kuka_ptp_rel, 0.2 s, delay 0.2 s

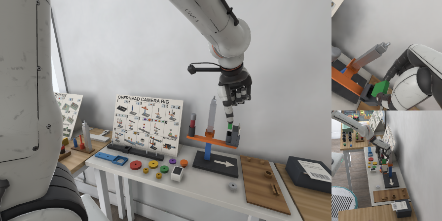R joints 8 2 109 3 34 -45, 649 -52 283, 9 -20 -98, 96 29 3, 16, tips 22 40 176, 22 91 178, 9 64 89, -14 61 79, -31 60 72. Torso joints 472. Camera 74 -211 481, 72 62 -31, 65 -76 1

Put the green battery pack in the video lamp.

PTP_REL {A1 0.18, A2 0.32, A3 0.22, A4 0.59, A5 -0.58, A6 -0.42}
GRIP(1.2)
